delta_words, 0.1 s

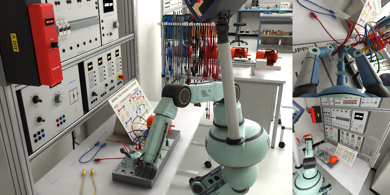R -101 801 1264, -31 32 90, 91 -18 37, 4, tips 0 -20 145, 6 1 146, -4 2 146. Base. Camera 881, -1 36 93, 100 3 0

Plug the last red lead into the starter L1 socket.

R down 8 away 1 tipnear 3 tipright 1 open 33t500528484i464481465m534480465 B500500500
